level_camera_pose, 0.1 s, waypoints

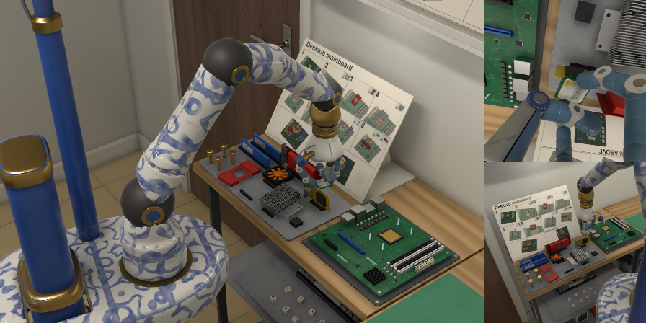R 156 1114 1478, 0 100 -3, -28 3 96, 35, tips 0 29 103, 20 11 136, -23 10 137. Base. Camera 1212, -2 57 82, 100 4 0
R539778620500600497472503596035t500500500i500500500m500500500 B500500500

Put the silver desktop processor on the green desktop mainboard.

R545779615501600497495503600021i496499498m504499499
